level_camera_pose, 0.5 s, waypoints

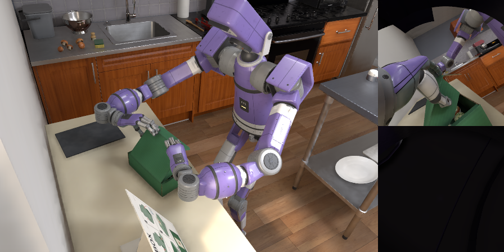R -121 774 961, 71 67 -23, 59 -74 -31, 71, tips 16 3 125, 21 89 126, 4 88 126, -12 89 122. L -12 774 843, -16 67 72, 27 74 -62, 70, tips 16 -3 125, 21 -89 126, 4 -89 125, -12 -89 122. Base. Camera 1772, 3 60 80, 100 -5 0
R470693490571567477559426469071t500500500i500500500m500500500r500500500 L497693461484567572527574438070t500500500i500500500m500500500r500500500 B500500500

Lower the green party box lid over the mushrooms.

R474703494549585481583448481051t499512500i500497500m501496499r500495500 L501702465485585551511553416052t500491500i500503500m501503500r500505500
